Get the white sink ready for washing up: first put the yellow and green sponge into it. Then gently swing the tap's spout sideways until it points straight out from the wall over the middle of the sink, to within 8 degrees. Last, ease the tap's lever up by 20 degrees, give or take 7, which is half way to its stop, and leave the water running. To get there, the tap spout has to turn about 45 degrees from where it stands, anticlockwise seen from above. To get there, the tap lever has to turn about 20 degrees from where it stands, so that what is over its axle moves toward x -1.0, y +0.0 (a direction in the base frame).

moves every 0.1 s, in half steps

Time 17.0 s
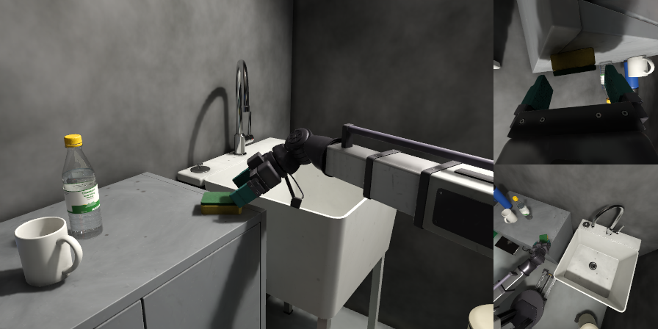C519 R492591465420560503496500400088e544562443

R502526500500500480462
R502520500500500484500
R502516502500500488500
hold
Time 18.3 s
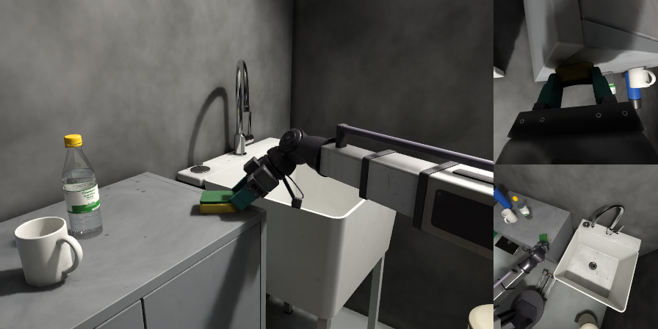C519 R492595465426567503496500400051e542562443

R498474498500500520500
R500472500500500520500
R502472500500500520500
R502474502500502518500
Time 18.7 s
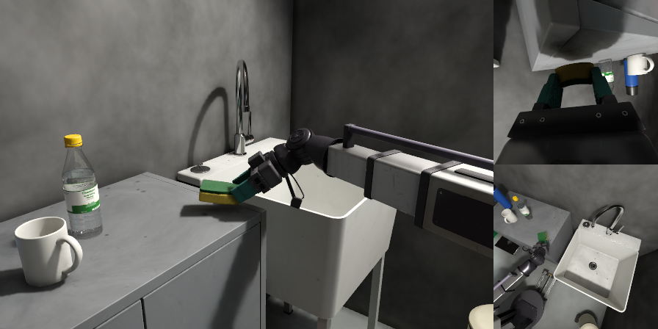C519 R492590465418557503496500400051e545562443

R502478502500502516500
R500486502
R500494500
hold
hold
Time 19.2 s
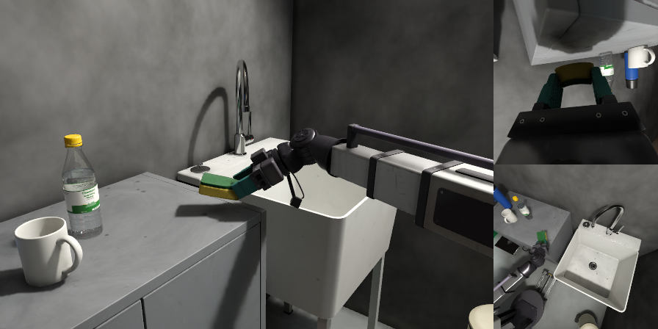C519 R492588465415552504495499400051e547562442

R514504520500508498500
R530510540500516494500
R546516562502524490500
R559520578502532486500
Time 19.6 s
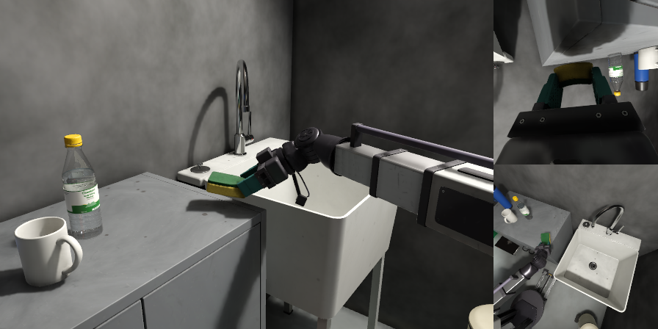C519 R498589472417555512486500401051e550562445

R573522593500540484500
R585524605500546482500
R591528607500548478500
R593532605496544474500
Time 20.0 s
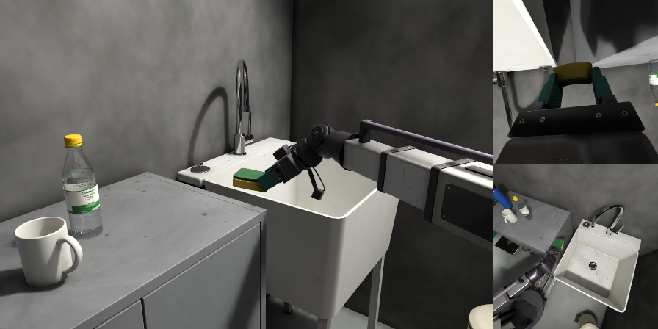C519 R514594492432565534458503409051e558562453

R595542599488538466500
R593552589478530458500
R583556569470522454500
R574554551464516450500
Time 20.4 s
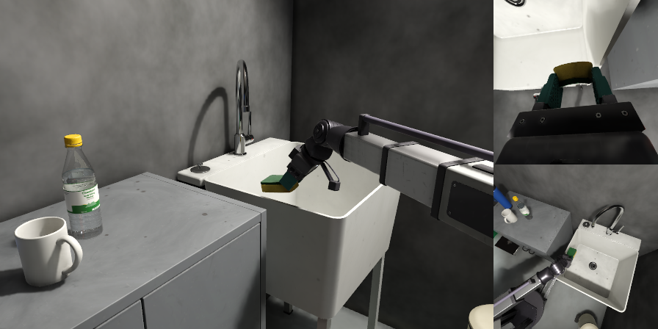C519 R532603510458583536441505419051e561562469

R560546536460510450500
R552536526458506452500
R542524518460502456500
R534514512464502460500
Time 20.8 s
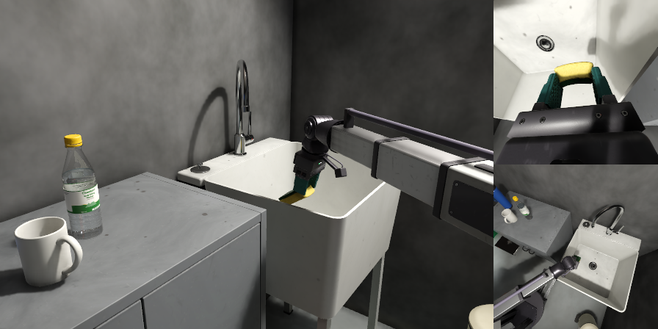C519 R541610515485598515439503421051e557562486

R524506508470500466500
R518500506474500472500
R512498506480500478500
R508496504484500482500
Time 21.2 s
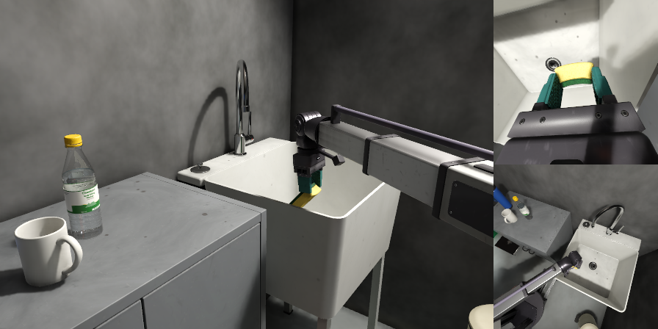C519 R546611517506600496439500421051e552562496

R504496502490500488500
hold
hold
hold
R498504500
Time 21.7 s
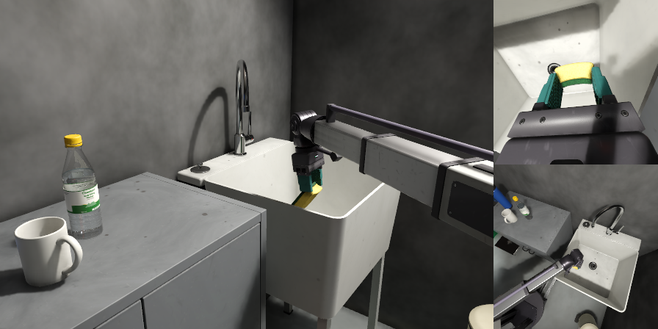C519 R547610517513599490439500421051e550562499

R500512500e500512500
R500526500e500524500
R500538500e500538500
R500550500e502544498
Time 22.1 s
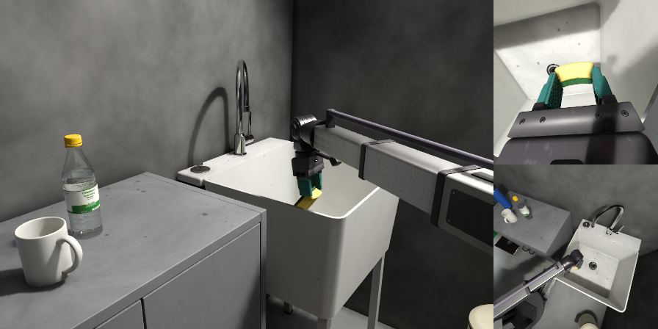C519 R547615517513599490439500421051e550567499

R500560500e502548498
R500560500e502548498
R500562500e502548498
R500560500e500548498
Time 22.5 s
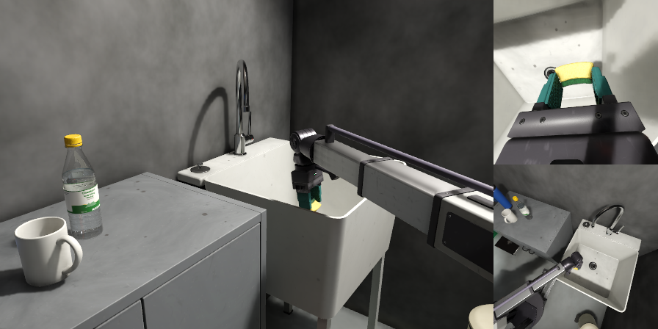C519 R547625517512599490439500421051e550577498

R500560500e500548498
R500560500e500548500
R500560500e500548500
R500558500e500548500
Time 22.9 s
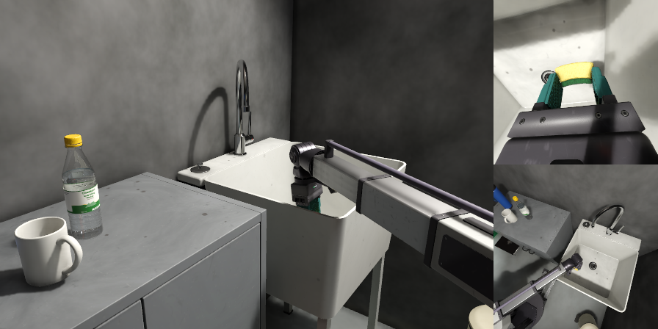C519 R547634517512599490439500421051e550587498

R500560500e500548500
R500560500e500548500
R500558500e500548500
R500552500e500548500
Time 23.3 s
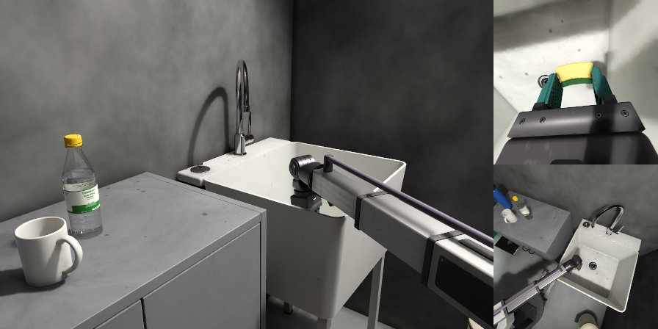C519 R547645517512599490439500421051e550597498

R500538500e498540502
R500522500e498522500
hold
hold
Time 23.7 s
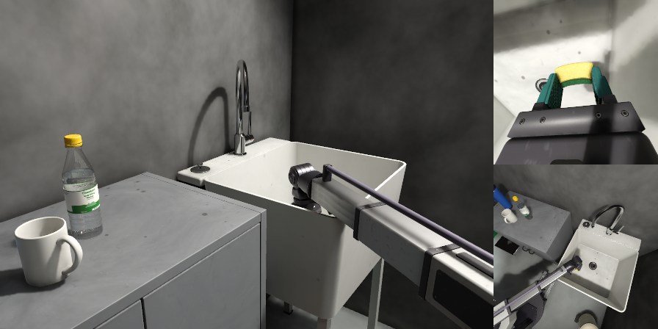C519 R547650517513599490439500421051e550602499

R500498500500500500517
hold
hold
hold
hold
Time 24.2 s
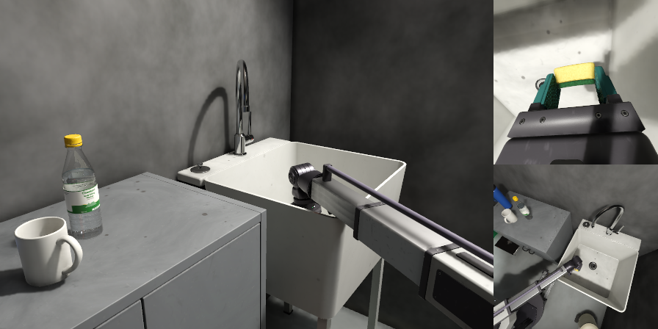C519 R547650517513599490439500421063e550602499

hold
hold
hold
hold
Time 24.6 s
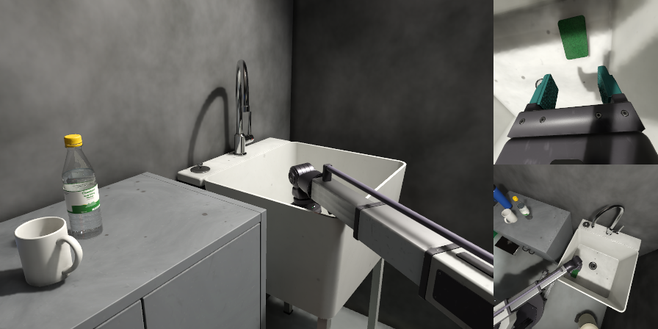C519 R547650517513599490439500421068e550602499

hold
hold
R500498500
R500488500e500488500
R500474500e500474500
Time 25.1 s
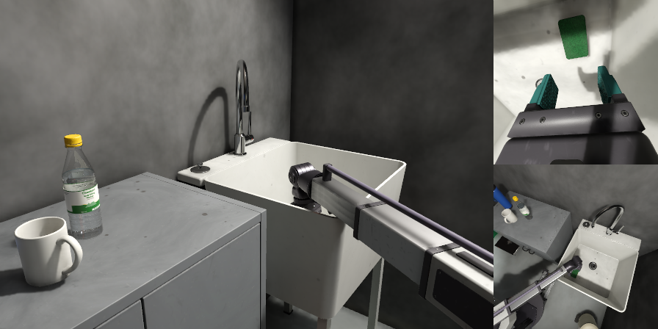C519 R547650517513599490439500421068e550601499

R500458500e500462500
R500446500e498454502
R500438500e498452502
R500440500e498452502
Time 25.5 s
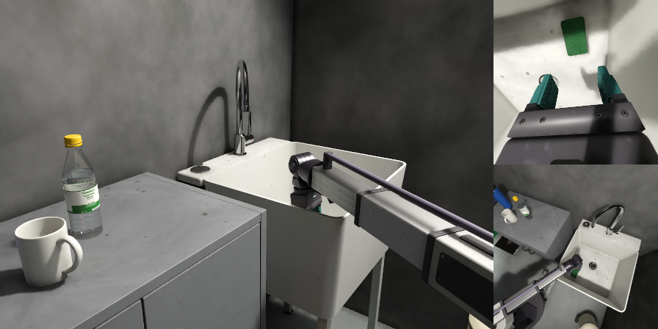C519 R547642517513599490439500421068e550592499

R500442500e500452500
R500440500e500452500
R500440500e500452500
R500440500e500452500
